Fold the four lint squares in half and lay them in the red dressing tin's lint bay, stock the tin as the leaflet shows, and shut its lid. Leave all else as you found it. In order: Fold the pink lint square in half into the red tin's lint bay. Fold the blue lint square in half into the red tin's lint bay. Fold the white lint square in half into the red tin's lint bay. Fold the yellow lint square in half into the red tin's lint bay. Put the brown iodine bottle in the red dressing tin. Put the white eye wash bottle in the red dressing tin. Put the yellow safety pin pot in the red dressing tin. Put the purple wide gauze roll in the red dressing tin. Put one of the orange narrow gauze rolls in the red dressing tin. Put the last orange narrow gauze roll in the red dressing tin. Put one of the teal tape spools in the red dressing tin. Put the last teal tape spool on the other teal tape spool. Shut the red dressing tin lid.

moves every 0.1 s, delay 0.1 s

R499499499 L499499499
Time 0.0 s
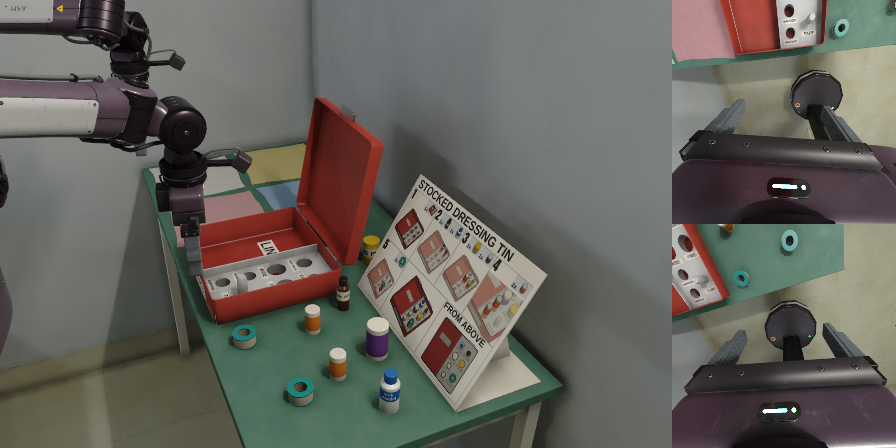C530 R443635458500600500522500402110e392550390 L403621536500600500522500402110e328556525

R499498499 L499498499
R499495499e501496502 L499494498e502495500
R499490498e502491501 L499490498e502490501
R499485498e502486501 L499485498e502486501
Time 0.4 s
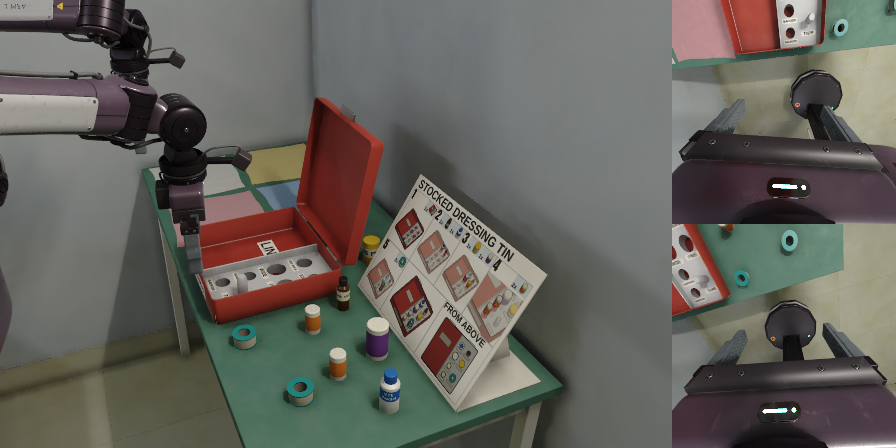C530 R443633458500600500522500402110e392548390 L403619536500600500522500402110e328554525

R499481498e501483502 L499481499e502482501
R499478499e500480502 L499477499e502479499
R499474499e500480502 L499474499e503477497
R499475499e500480502 L499475498e503478498
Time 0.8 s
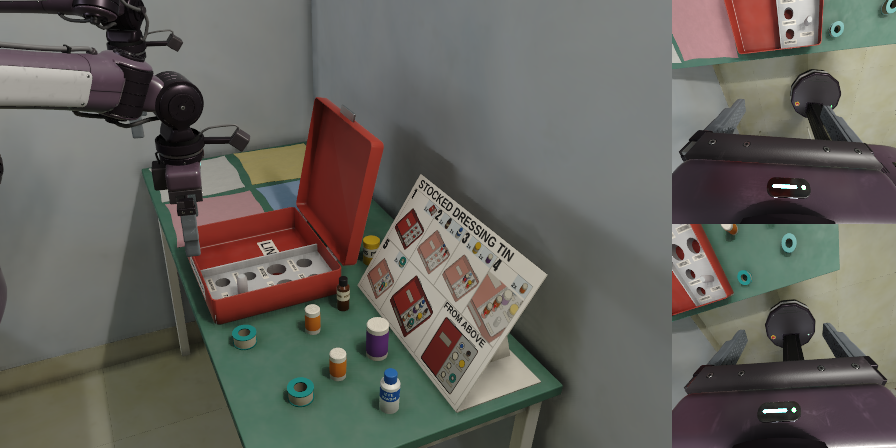C530 R443623458500600500522500402110e392539390 L403609536500600500522500402110e328545524

R499479498e501481502 L499479498e503479500
R499481498e502481502 L499480498e502480501
R499480499e502481502 L499479499e502480501
R499479499e501481502 L499479499e502479500
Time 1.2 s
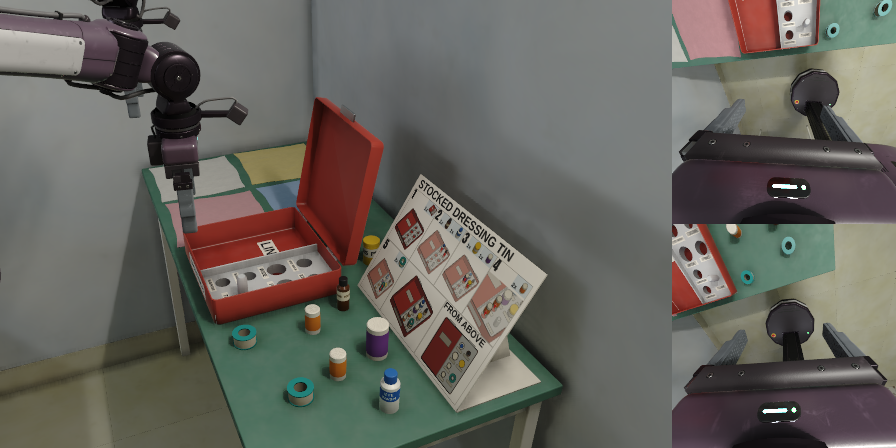C530 R443614458500600500522500402110e392530390 L403600536500600500522500402110e328536524

R499480498e501481502 L499480499e502480500
R499479498e501481502 L499479498e502480500
R499480498e502481502 L499479498e502480501
R499479499e502481502 L499479498e502480501
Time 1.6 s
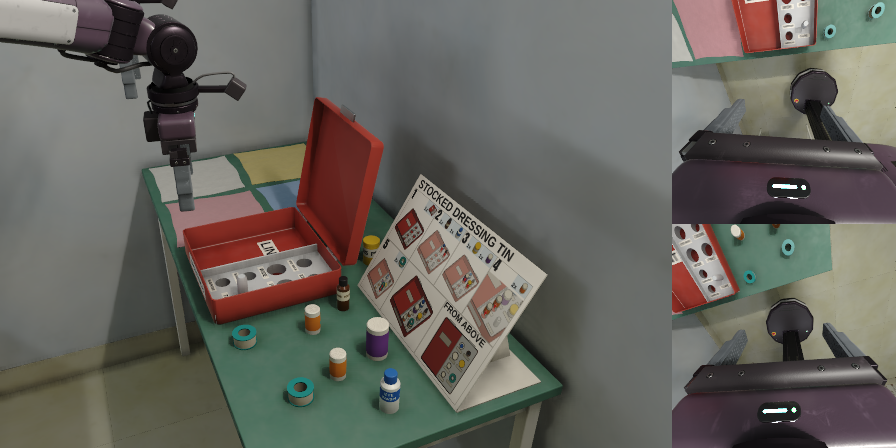C530 R443605458500600500522500402110e392521390 L403590536500600500522500402110e328527524

R499480499e502481502 L499480498e502480501
R499479499e501481502 L499479499e502479500
R499481498e501481502 L499480499e502480501
R499480498e501481502 L499479498e502480501
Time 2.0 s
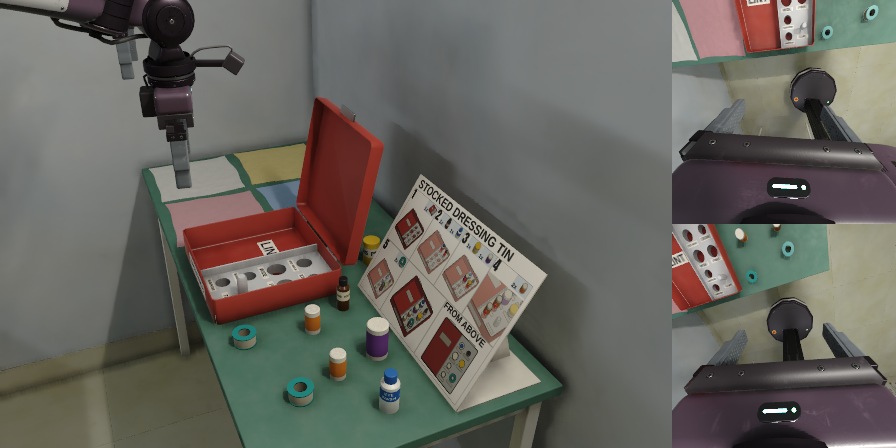C530 R443596458500600500522500402110e392512390 L403582536500600500522500402110e328518524

R499479498e501481502 L499479498e502480501
R499479498e502481502 L499479498e502480500
R499479498e502481502 L499479498e503479500
R499479499e501481502 L499479499e503479500
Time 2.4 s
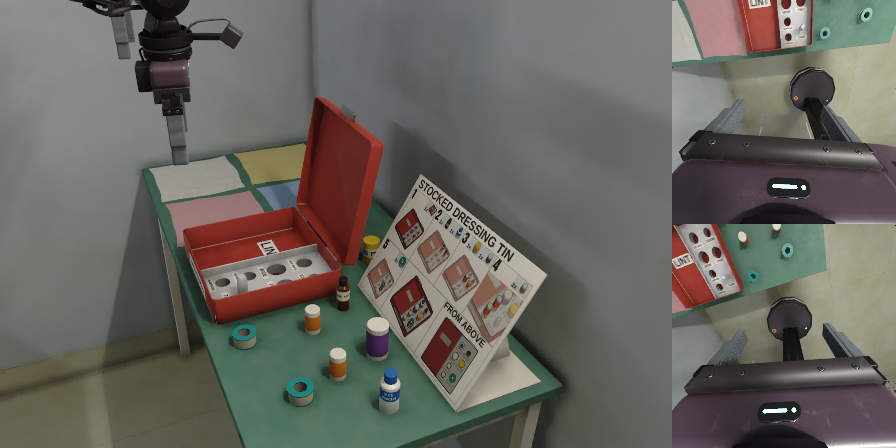C530 R443587458500600500522500402110e392503390 L403572536500600500522500402110e328509524

R499479499e501481502 L499479499e502480501
R499480498e502481502 L499480498e502480501
R498480498e502481502 L499479498e502480501
R498481498e502481502 L498480498e502480501
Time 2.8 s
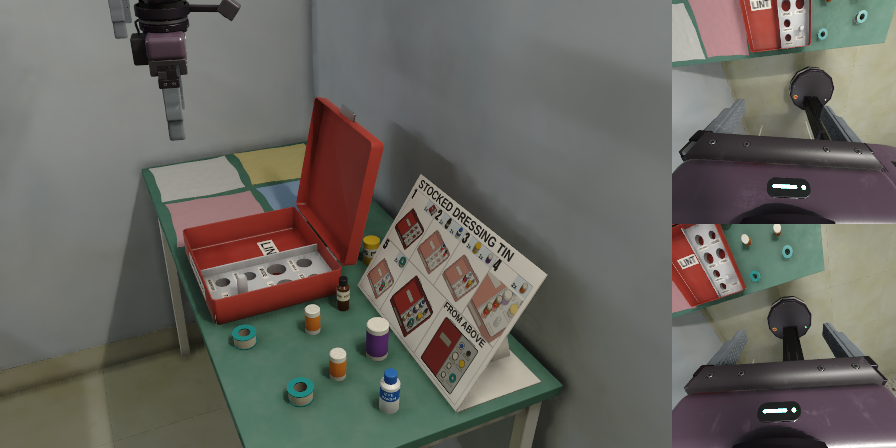C530 R443578458500600500522500402110e392494390 L403563536500600500522500402110e328500524

R499484498e503482502 L498484498e501482504
R499489499e504486503 L499489499e502486505
R499494499e503493503 L500493499e502492502
hold
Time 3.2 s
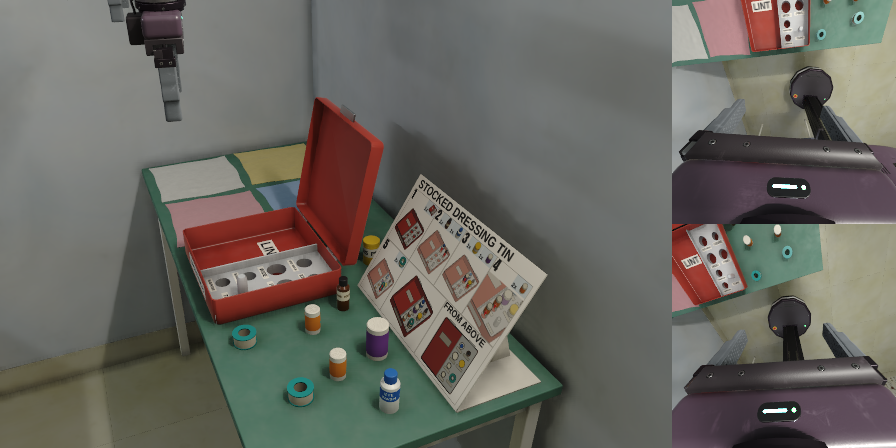C530 R443573458500600500522500402110e393488390 L403559536500600500522500402110e328494525

hold
hold
R499498498
L498499498
hold
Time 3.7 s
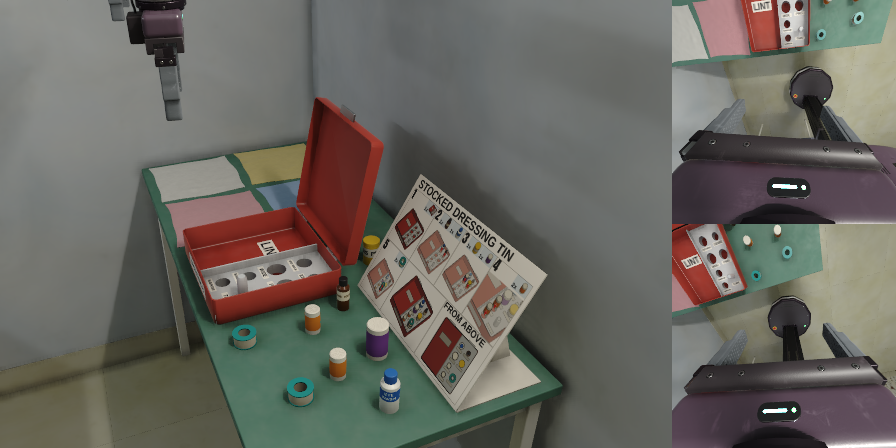C530 R443573458500600500522500402110e393488390 L403558536500600500522500402110e328494525

R499500499
R498503501501501501500
R497506502
R497509503502501502500
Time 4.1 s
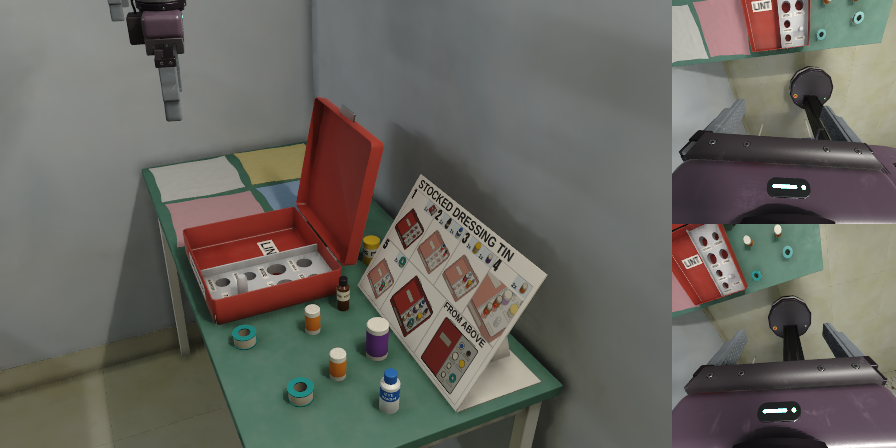C530 R442574459499600500521501402110e394488390 L403559536500600500522500402110e328494525

R495513505502502503500
R494515507503503503500
R493517509504503504500
R491519510504503505500
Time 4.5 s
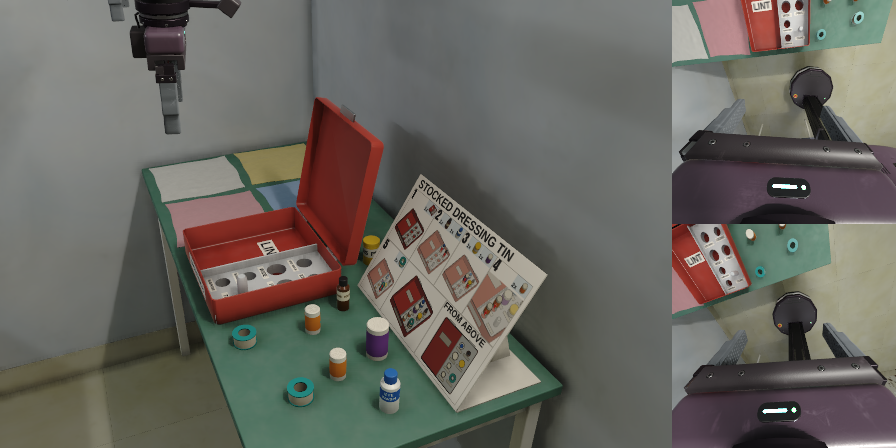C530 R441580462495600504517505402110e400491390 L403559536500600500522500402110e328494525

R490522511504504506500
R488524513505505507500
R486525514505506507500
R483525515506507508500
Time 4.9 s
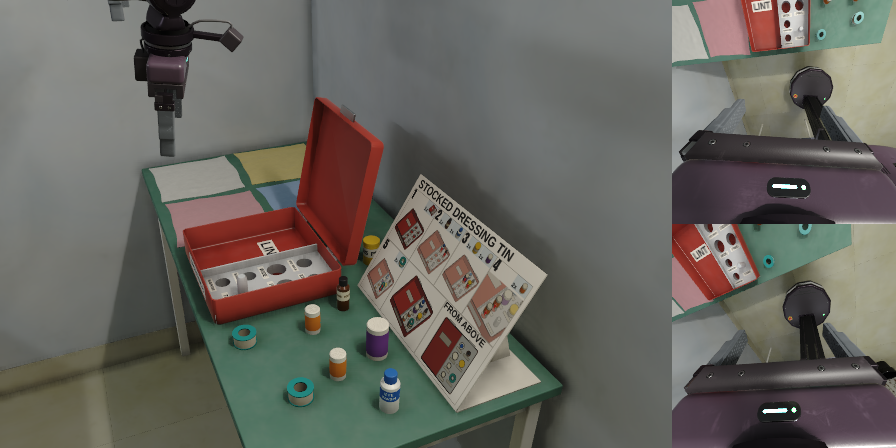C530 R436591468486598511510513401110e410497390 L403559536500600500522500402110e328494525

R481525516506508509500
R479525517506509510500
R477525518507511511500
R475524519507512513500
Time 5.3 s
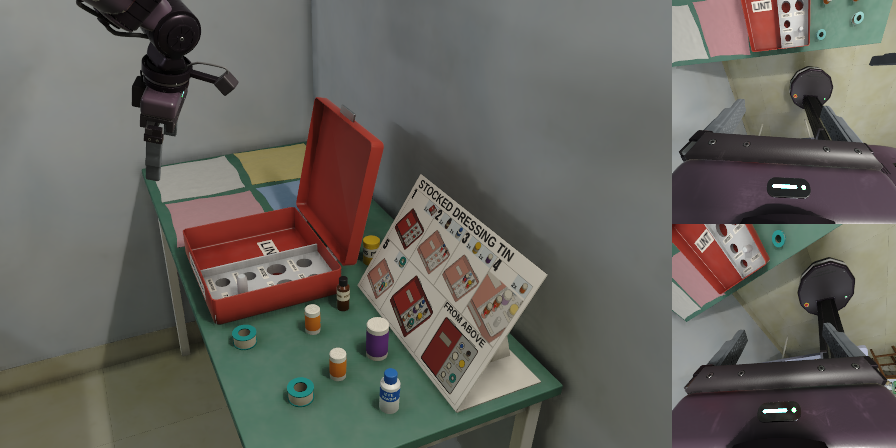C530 R428603476474594522494522403110e421507389 L403559536500600500522500402110e328494525

R474522520506513514500
R474520520506514515500
R473518520506515516500
R473516520506517517500e522544494
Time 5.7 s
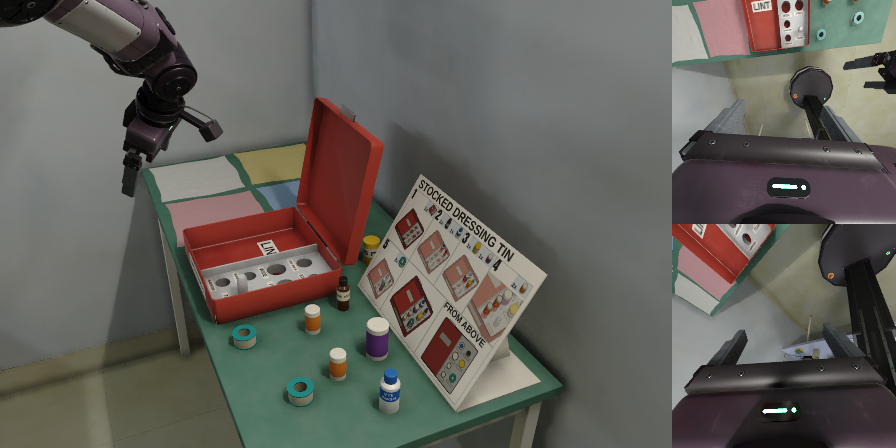C530 R417613486460584538469526409110e432523388 L403559536500600500522500402110e328494525

R473513520505518518500e520547493
R474511519504519520500e517548492
R477509519503520521500e513549493
R480508518502521522500e509552492
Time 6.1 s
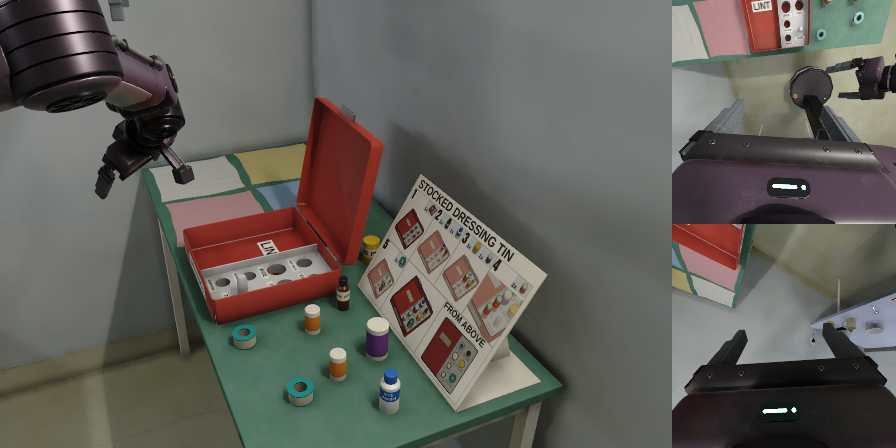C530 R405619496451567555438517424110e439543385 L403558536500600500522500402110e328494525

R483507517501522523500e506550491
R486507515500523524500e501551488
R489506513499524524500e498551488
R493507511498525525500e494550486
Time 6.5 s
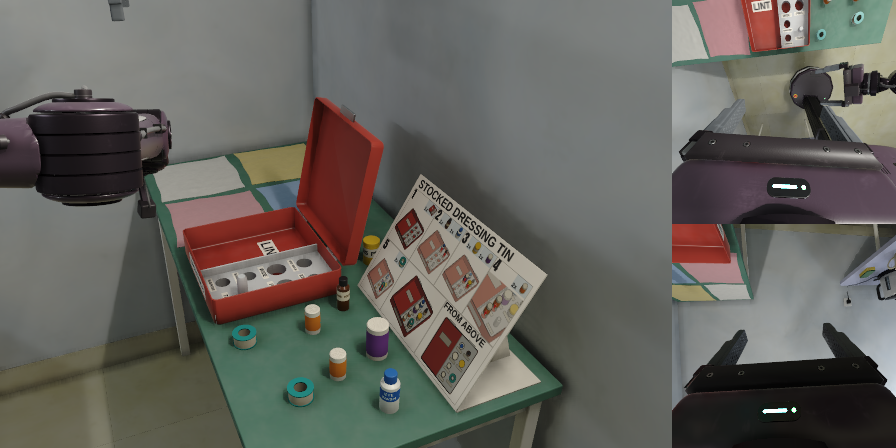C530 R399622504452549573414490450110e440566380 L403558536500600500522500402110e328494525

R497508510498525527500e489552488
R501508509497526528500e485549487
R505511507495527529500e482547488
R509513505494528530500e479545488
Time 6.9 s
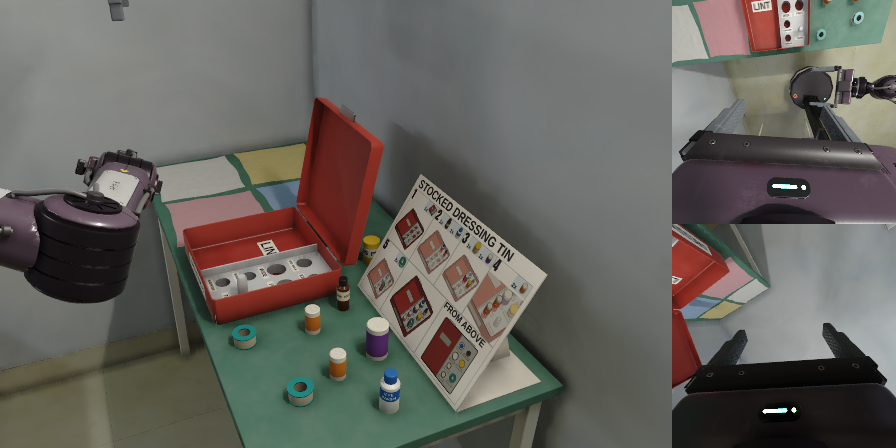C530 R399626509467536587414450488110e434588374 L403558536500600500522500402110e328494525

R511515503493529530500e476542489
R513517500492530531500e473539491
R516518497492532533500e471537493
R517520495492534534500e469535495
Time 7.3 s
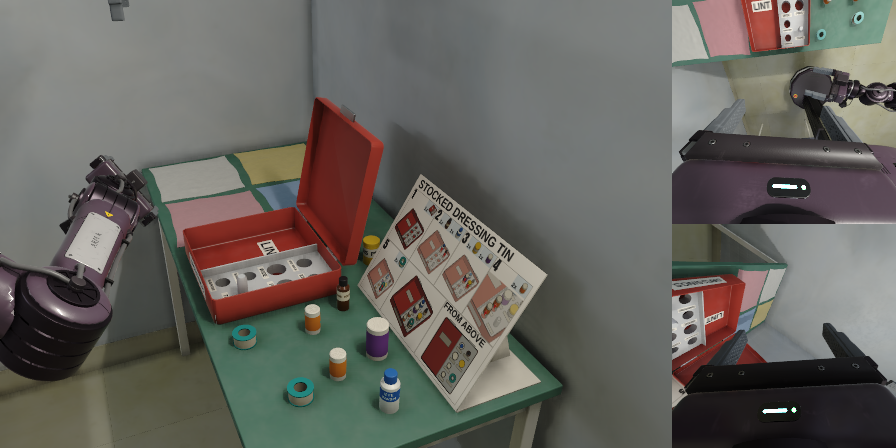C530 R405633510492536593452417528110e422606370 L403559536500600500522500402110e328494525

R518521492492535535500e467532499
R518521489492537536500e466529502
R517523484492539536500e465526504
R515523480492539534500
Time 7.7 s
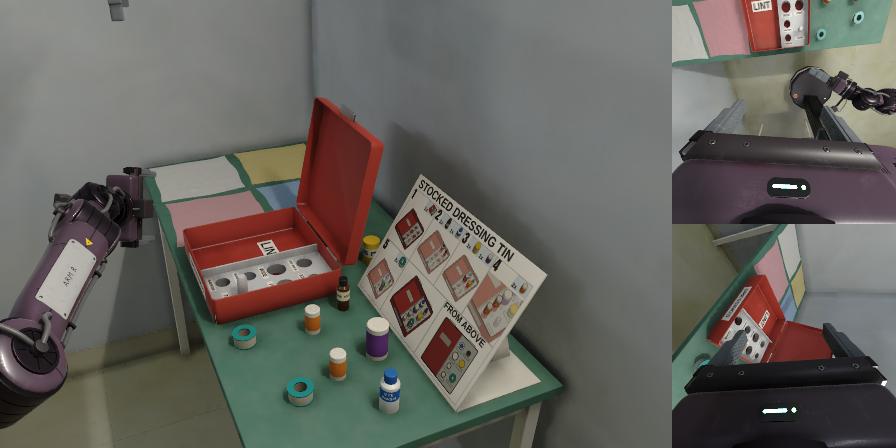C530 R413643506518551584524414546110e407619370 L403559536500600500522500402110e328494525

R512524476492538532500
R507524472492537530500e467517507
R503524469492536528500e470513507
R499522468492535526500e470511507
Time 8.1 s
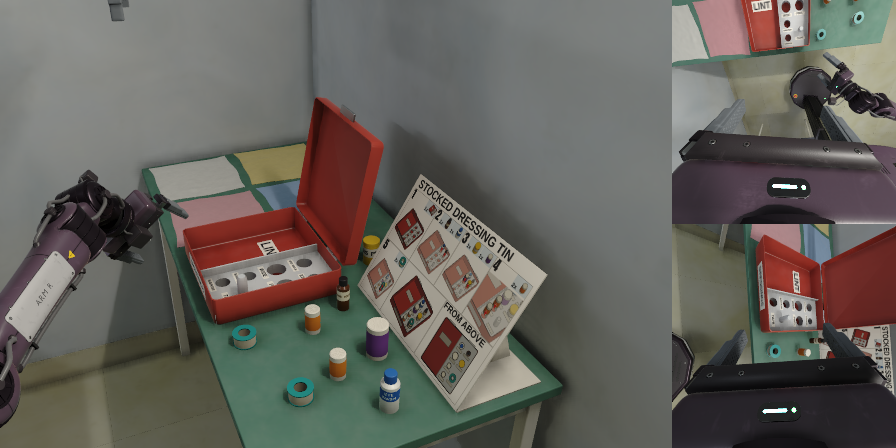C530 R418655495531573562581447522110e392627372 L403559536500600500522500402110e328494525

R495522467492534524500e471509507
R492521466491532522500e473507506
R489519466491530520500
R487517467490528517500
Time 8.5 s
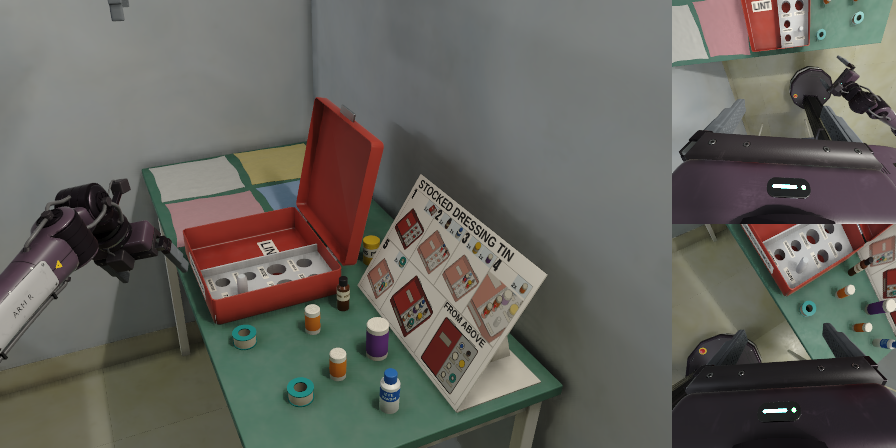C530 R416665480525590536596481480110e378630374 L403559536500600500522500402110e328494525

R485514469490525515500
R485512472491522513500
R485510475492520512500e483502505
R486508477492517510500e484501506
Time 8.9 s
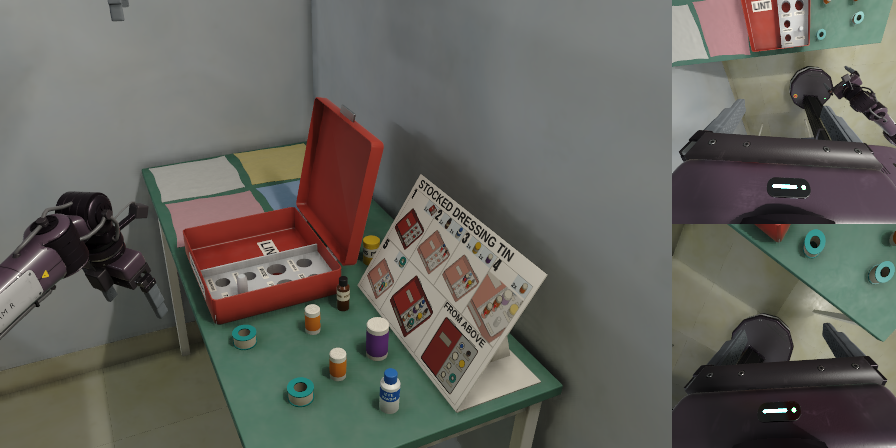C530 R409672467513598515584497446110e369631375 L403559536500600500522500402110e328494525

R487506479492514508500e487500505
R489505483493512506500e490500504
R491504487495509505500e492500503
R494502490497506504500
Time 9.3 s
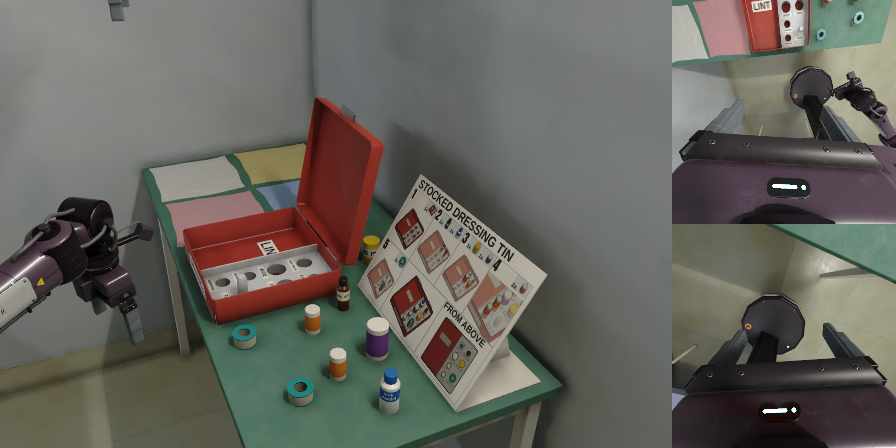C530 R404675459503600503571500430110e364631376 L403559536500600500522500402110e328494525

R495500494498504502500
R498500497
hold
hold
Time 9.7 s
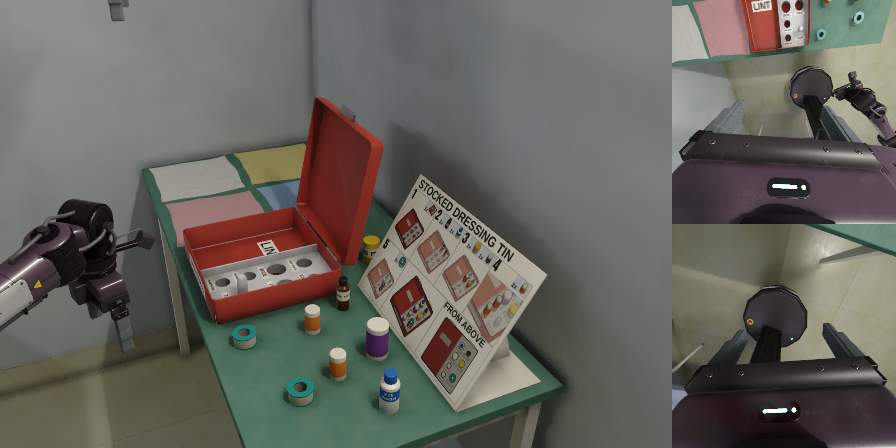C530 R402675457500600500567500426110e363631376 L403559536500600500522500402110e328494525

R499499499
hold
hold
R499499498
hold
R499499498
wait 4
L499501499500501500500
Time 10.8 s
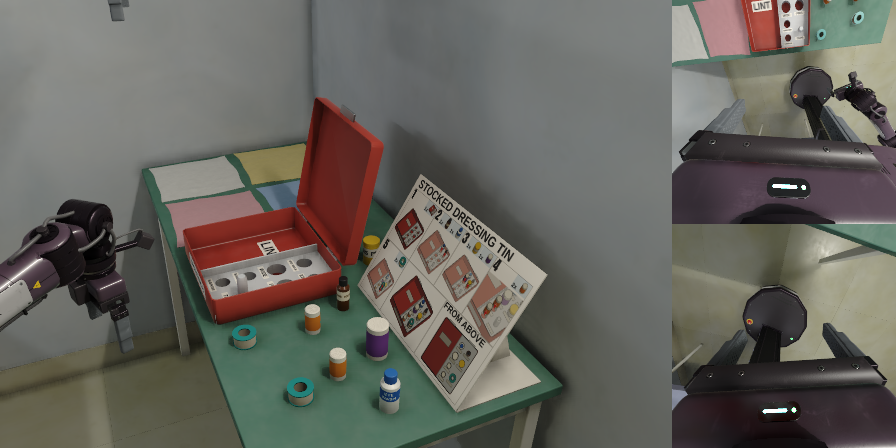C530 R402675457500600500568500426110e363631375 L403559536500600500522500402110e328494525

L500503500500502499500
L500505500500503499500
L501506501500504499500e501507511
L502509502500505498500e501510514
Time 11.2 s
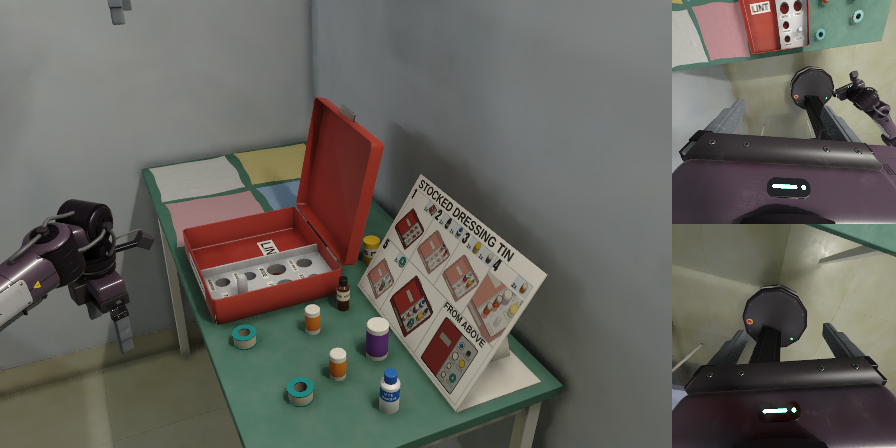C530 R402675457500600500568500426110e363631375 L404561537501600500517499401110e328495528

L503511502499506498500e500512515
L503513502499507498500e501513517
L504514501500508497500e500515518
L505516501500509496500e500518520
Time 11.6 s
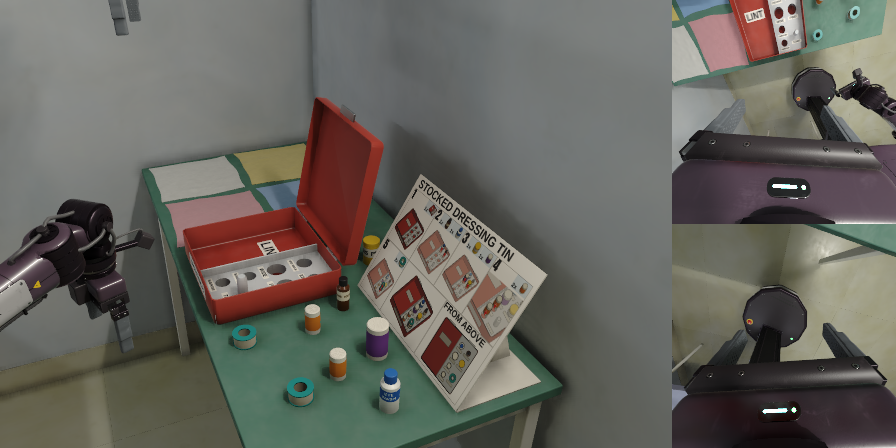C530 R402675457500600500568500426110e363631375 L406567539505600498506498400110e327501535

L506518500499510496500e500521521
L508520499499511495500e501524522
L509521498500511494500e500527522
L511521497500511493500e500530522
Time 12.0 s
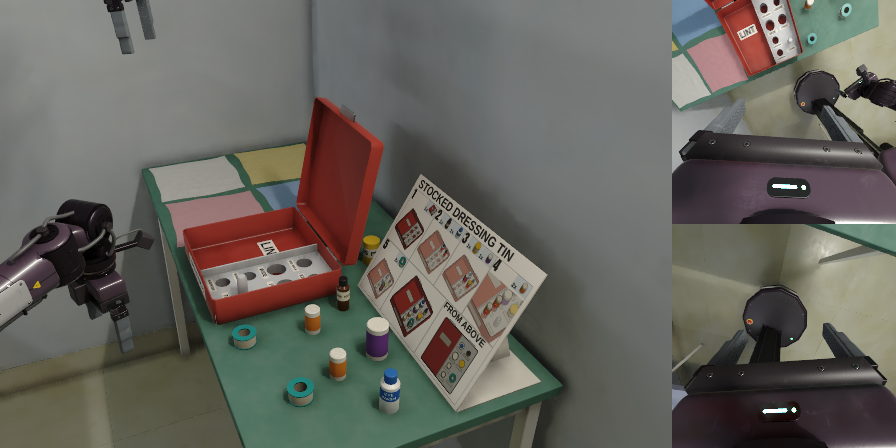C530 R402675457500600500568500426110e363631375 L410576539511599496490497401110e327512545

L512521495499511492500e501533521
L513521493499512491500e501536520
L515521491500512490500e502539519
L516520490500511489500e502541517
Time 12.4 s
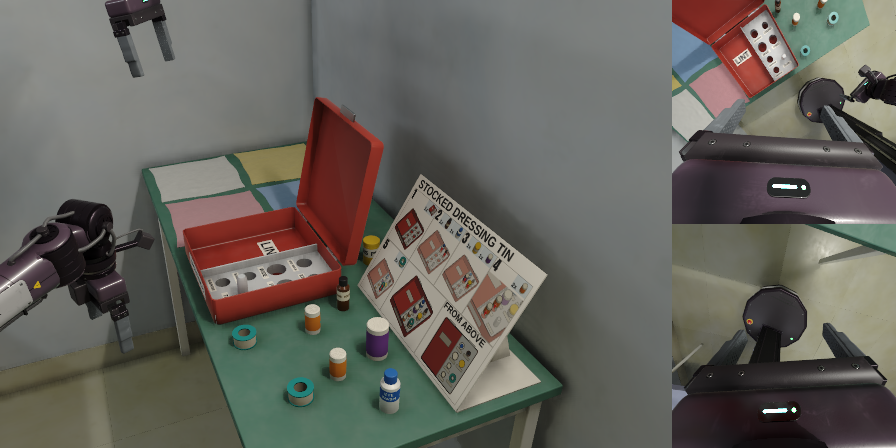C530 R402675457500600500568500426110e363632375 L416586537524597491472498404110e327528554

L517520489500511489500e504544515
L519521489500511488500e506547512
L519525490501511488500e506549508
L519529491501510489500
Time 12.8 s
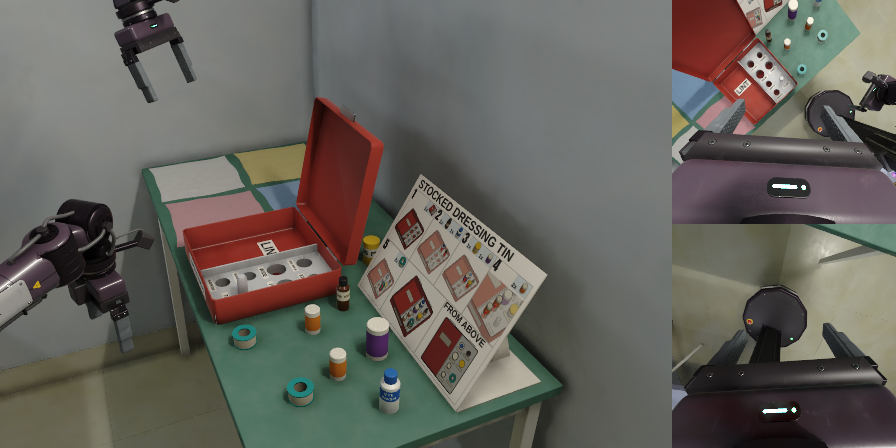C530 R402675457500600500568500426110e363631375 L425597533538591486456505411110e329549559

L518537493501510491500
L516548495502510493500
L512561496503511495500e503555492
L505573493504512498500e501558487
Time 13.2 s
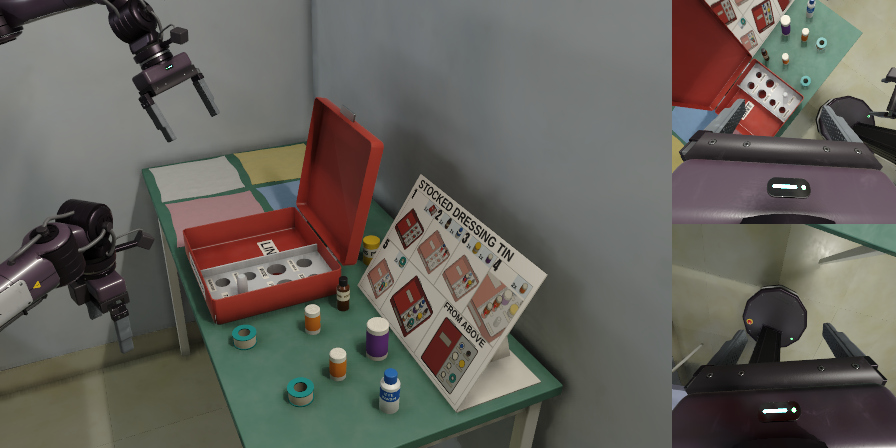C530 R402675457500600500568500426110e363631375 L432618531545587481442512419110e331572558

L497582488504512501500e501555482
L491585481505512503500e499552478
L488583474506511504500e499550473
L490574470506508503500e499547470
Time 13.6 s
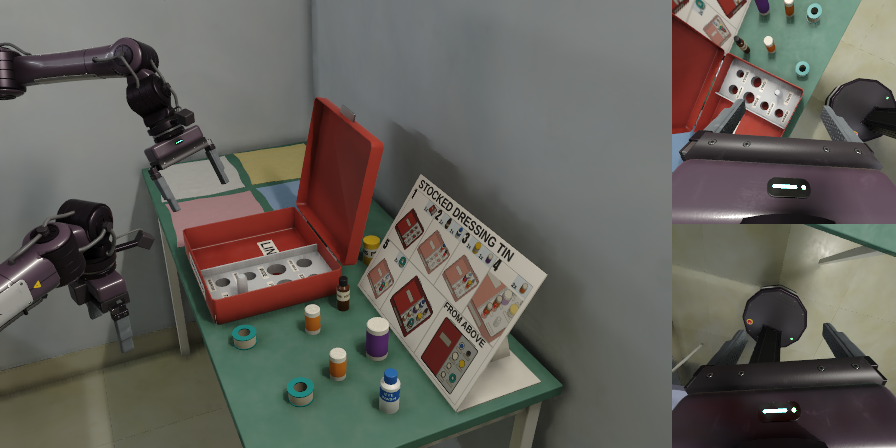C530 R402675457500600500568500426110e363631375 L430655523538590479428515432110e331596548

L497561470505502501500e499543467
L507546473505494500500e501539465
L518531479504486499500e505535464
L525517487503478498500e508531464
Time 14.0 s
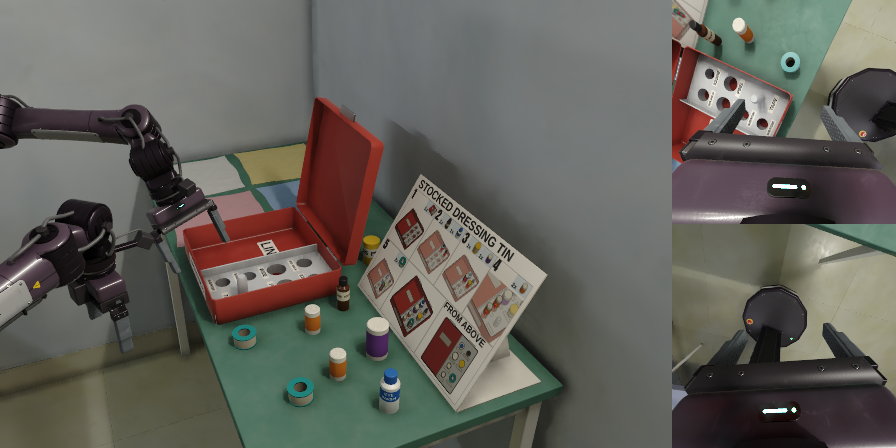C530 R402675457500600500568500426110e363631375 L434677512539591488433519428110e332614533

L528507493501471497500e509527464
L527500498499466498500e511524464
L521495500497464500500e514520464
L514494500496464502500e514516466
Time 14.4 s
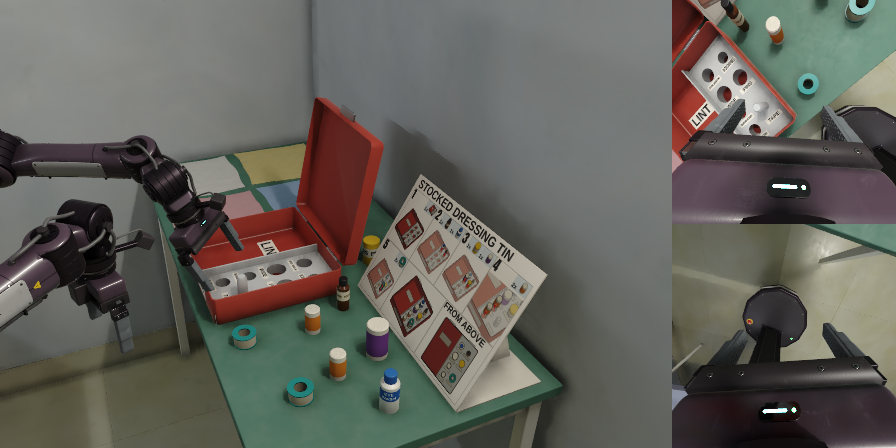C530 R402675457500600500568500426110e363631375 L445678510541591507474519405110e336625517

L508495497495465503500e514513468
L502496493493467504500e514511470
L497497489492470506500e514508471
L494498486492473507500e514506473
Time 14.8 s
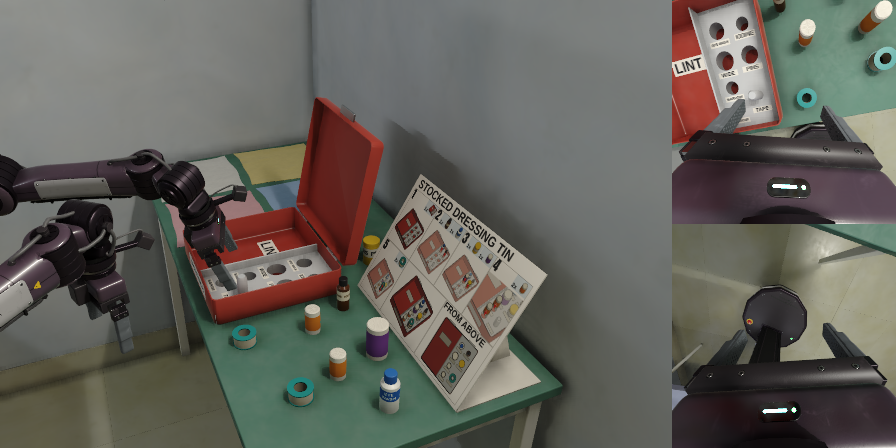C530 R402675457500600500568500426110e363631375 L446677507528595514522508403110e342630502

L492498483492476508500e513504475
L491497480492479508500
L490497479493482508500
L490497481493485508500
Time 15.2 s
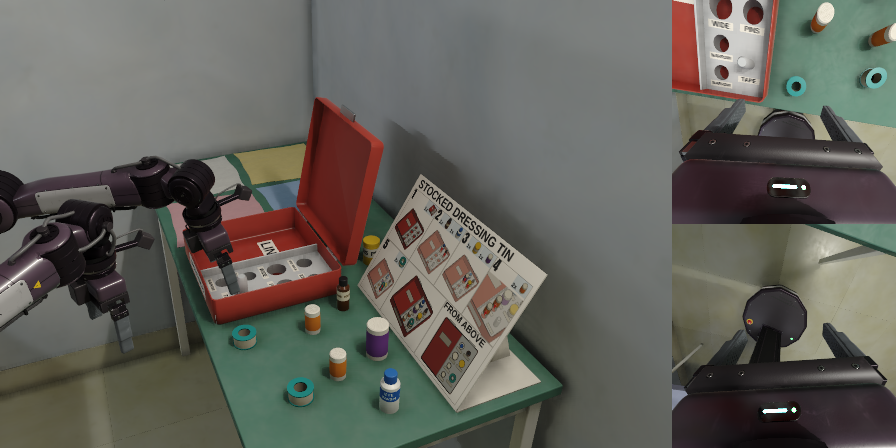C530 R402675457500600500568500426110e363631375 L443677499512599509553502415110e347631491

L492497482494488507500
L493497484495490506500
L494497487496492504500
L496497490497495503500
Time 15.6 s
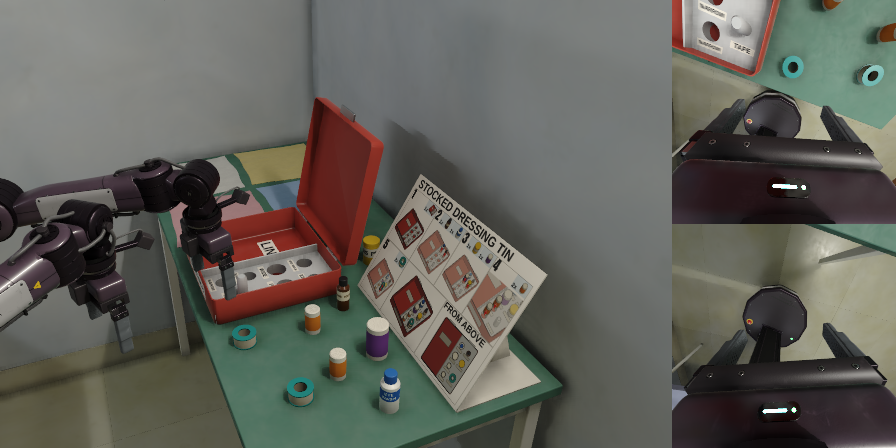C530 R402675457500600500568500426110e363631375 L440675492502600502566500425110e349631485

L497498494498497502500
hold
hold
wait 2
L499499499
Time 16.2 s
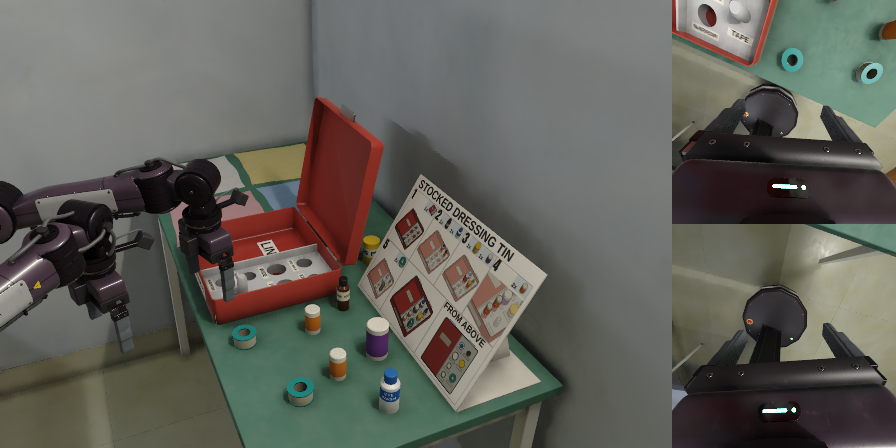C530 R402675457500600500568500426110e363631375 L439675491500600500568500426110e350631483

L498499499
L498499499
hold
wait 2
B500504499
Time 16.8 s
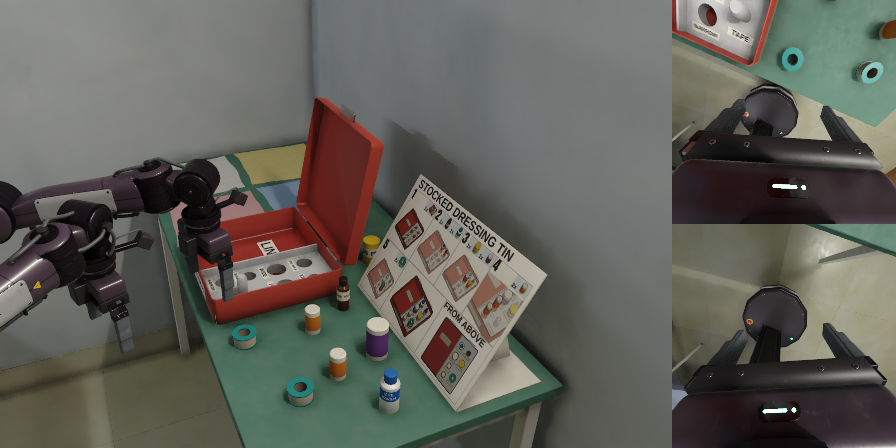C530 R402675457500600500568500426110e363631375 L439675491500600500568500426110e350631483

B500509498
B500514496
B499518495
B499523494
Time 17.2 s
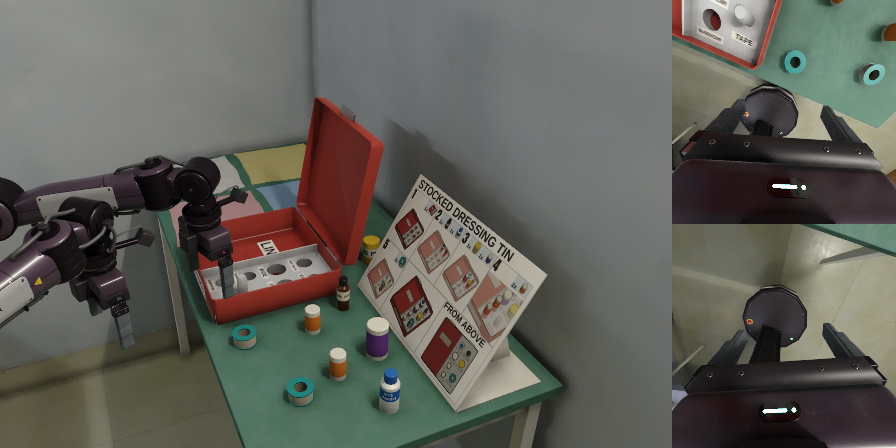C530 R401675461500600500567500426110e361631381 L439675495500600500567500426110e349631489

B500528493
B500532492
B499536491
B499540490
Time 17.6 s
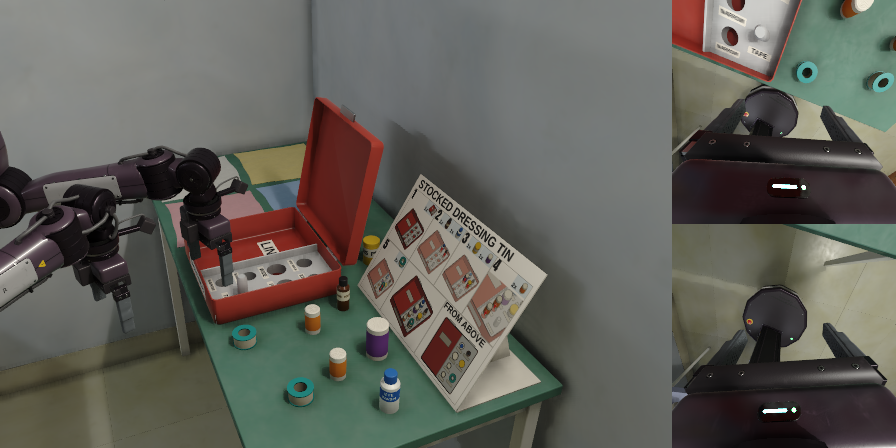C530 R399675473500600500565500424110e357631394 L437675506500600500565500424110e347631502

B500544489
B500548488
B499551487
B499554487
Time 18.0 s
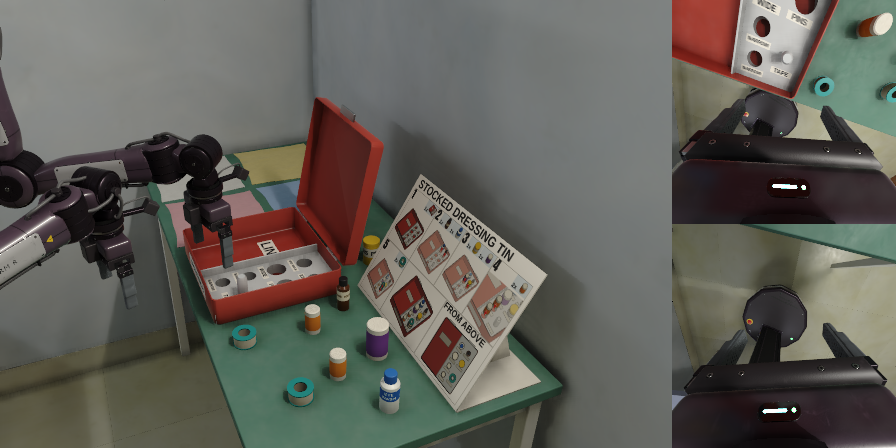C530 R396675492500600500562500422110e351631414 L435675523500600500562500422110e345631522

B499556486
L499499500 B499558485
B500560485
B500562485
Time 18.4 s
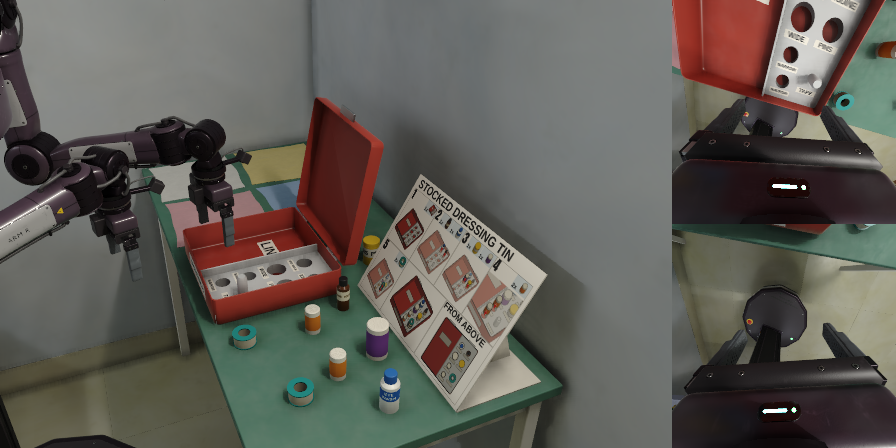C530 R393675514500600500558500419110e345631438 L434675544500600500559500419110e344631547

B499563484
B499564483
B499565484
B499565484
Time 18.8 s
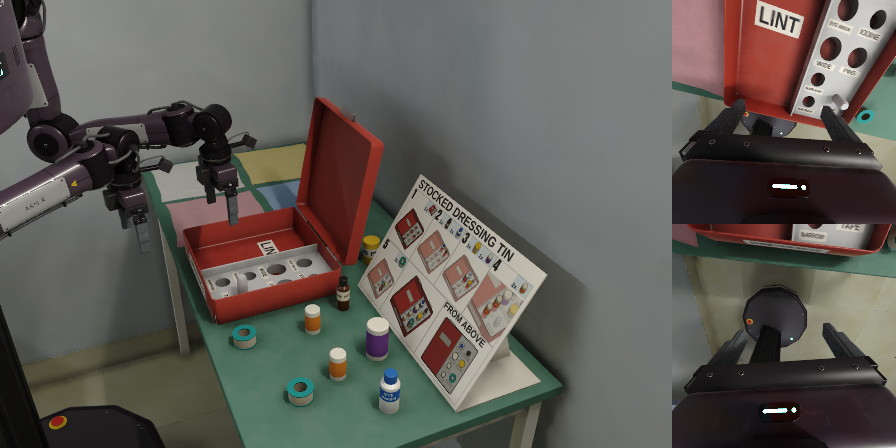C530 R391675539500600500554500416110e339631466 L433675567500600500554500416110e344631575

B500564484
B500563484
B500562484
B499560484
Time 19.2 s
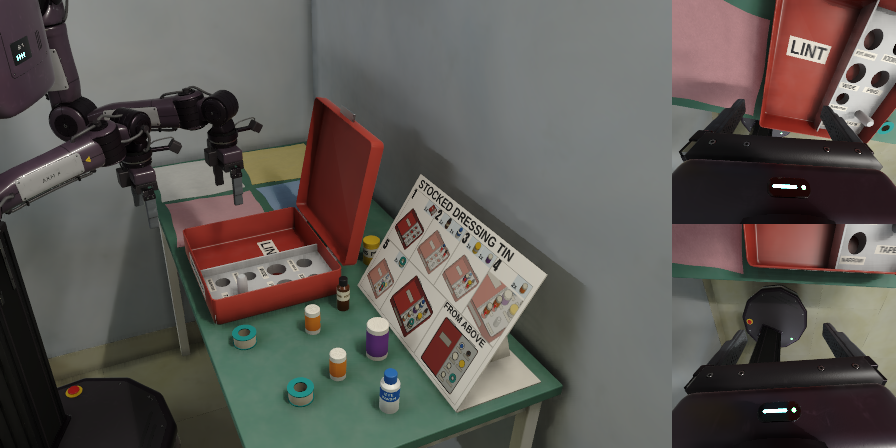C530 R391675564500600500550500413110e335631493 L434675590500600500550500413110e345631602

B499559485
B499556486
B500554487
B500551487
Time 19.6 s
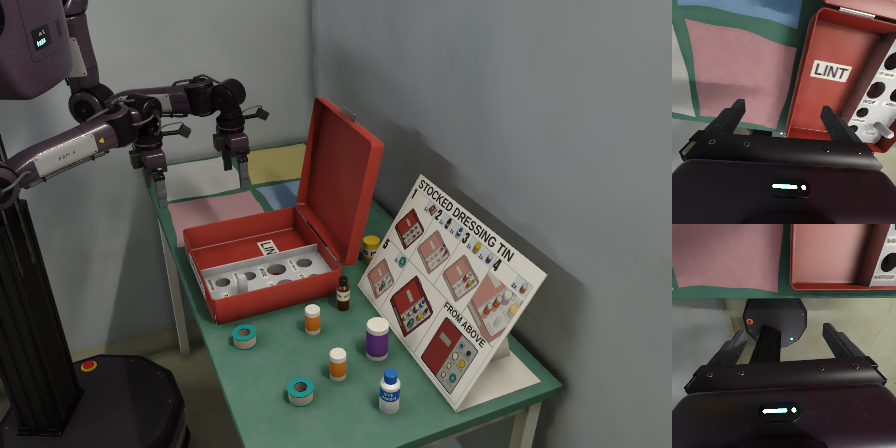C530 R391675587500600500546500411110e333631518 L436675610500600500546500411110e347631626

B499548488
B499544489
B500541490
B500537490
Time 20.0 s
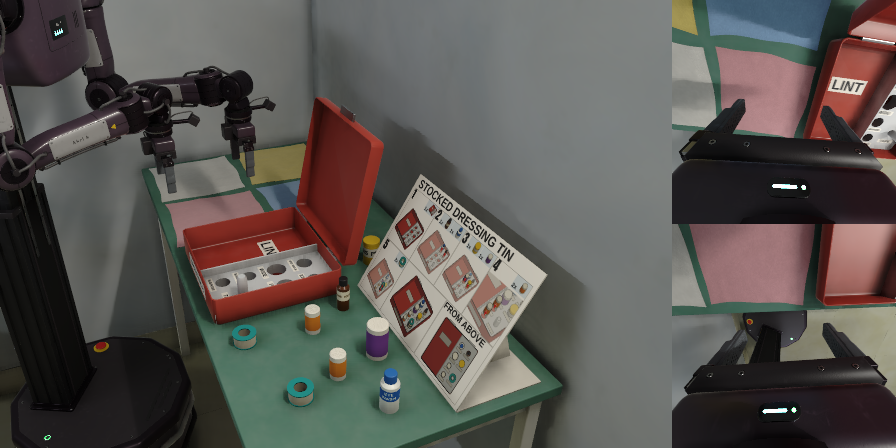C530 R393675604500600500543500410110e332631538 L438675626500600500543500410110e350631645

B499532491
B499528493
B499524494
B500519495
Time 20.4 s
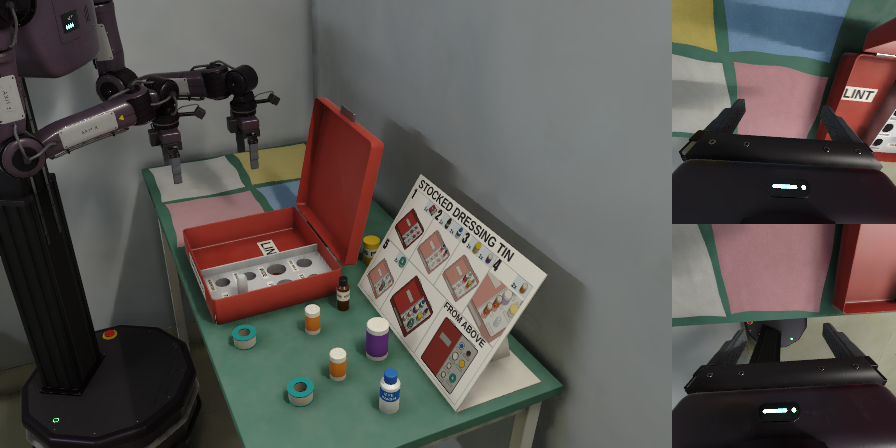C530 R394675616500600500541500409110e331631551 L439675636500600500541500409110e352631658

B500514497
B500509498
B500504499
hold
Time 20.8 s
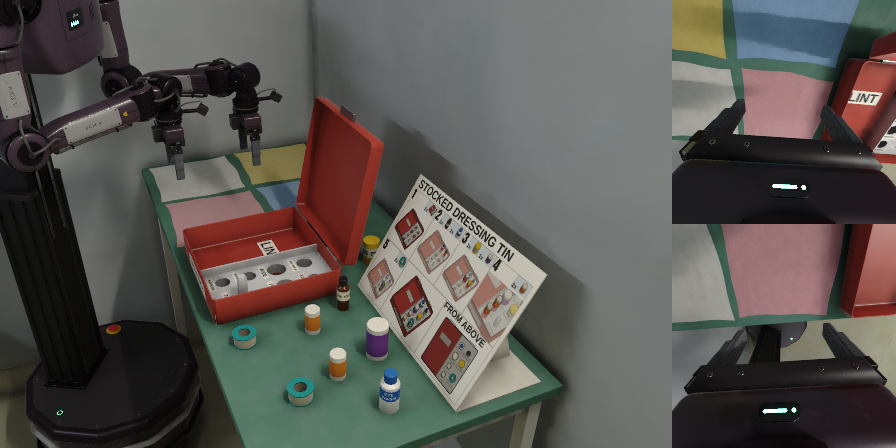C530 R394675620500600500540500408110e331631555 L440675640500600500540500408110e353631662

hold
hold
hold
R499508500500501500460 L499508499500501500460
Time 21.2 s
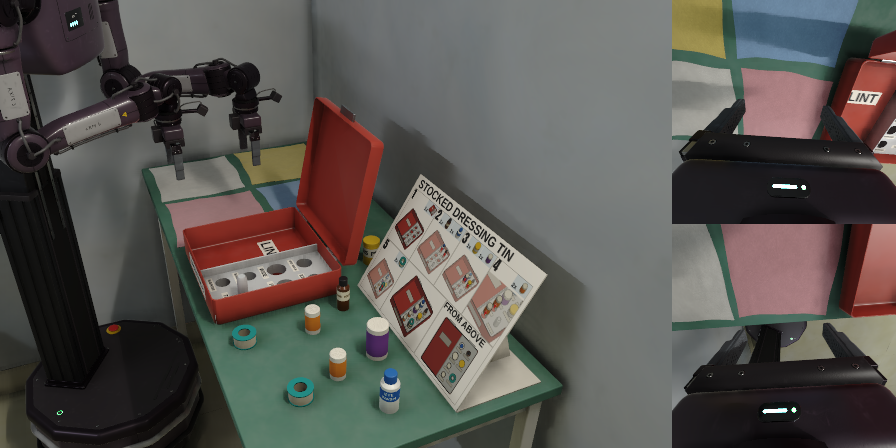C530 R394675619500600500540500408110e331631555 L440675639500600500540500408110e353631662

R498517500500501500460 L499517498500501500460
R497526500500502500460 L499526496500502500460
R497533500500503500500 L499533495500503500500
R497537499500503500461 L499536495500503500460
